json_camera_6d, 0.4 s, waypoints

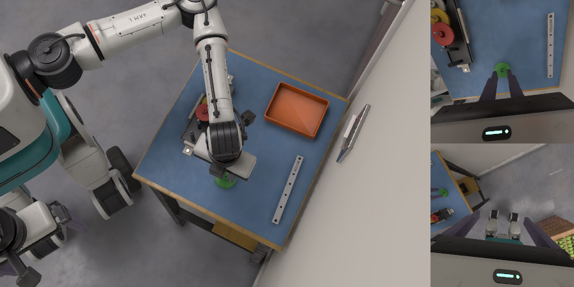R -302 187 843, 3 32 95, -85 51 -14, 128. L 25 73 1135, 3 31 95, 89 42 -17, 27. Base. Camera 1950, -3 -31 -95
{"right": {"position": [-0.302, 0.187, 0.843], "rotation": [0.533, 0.797, -0.282, -0.845, 0.515, -0.144], "gripper": 0.128}, "left": {"position": [0.025, 0.073, 1.135], "rotation": [0.455, -0.849, 0.268, 0.890, 0.424, -0.167], "gripper": 0.027}, "base": [0.000, 0.000, 0.000]}

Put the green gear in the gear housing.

{"right": {"position": [-0.302, 0.187, 0.843], "rotation": [0.533, 0.798, -0.281, -0.845, 0.515, -0.144], "gripper": 0.128}, "left": {"position": [0.026, 0.083, 1.164], "rotation": [0.456, -0.848, 0.271, 0.889, 0.423, -0.173], "gripper": 0.027}, "base": [0.000, 0.000, 0.000]}
